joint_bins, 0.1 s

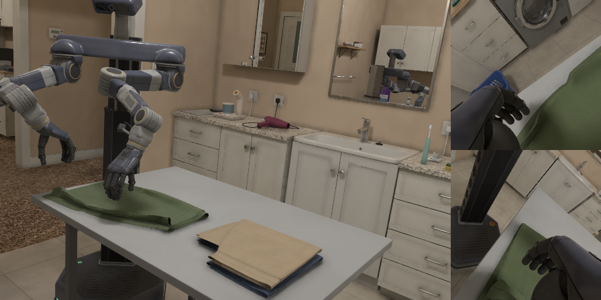R joints 28 75 -78 61 107 -102 -102, 482 -130 933, 0 0 -100, -74 67 0, 57, tips 15 11 124, 21 83 126, 4 83 126, -13 83 122, -27 85 110. L joints -36 86 106 65 -63 -67 -82, 609 112 882, -10 9 -99, -74 66 14, 57, tips 15 -11 124, 21 -83 125, 4 -83 125, -12 -83 122, -28 -86 109. Torso joints 585. Base. Camera 1862 304 1326, -97 9 -22, 7 99 9

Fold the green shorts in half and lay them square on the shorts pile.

128 128 128 128 128 128 128 153 128 128 128 128 128 128 128 128 128 128 128 128 128 128 128 125 132 126 134 126 125 127 152 128 128 128 128 128 128 128 128 128 128 128 128 128 128 128 129 128 128 128
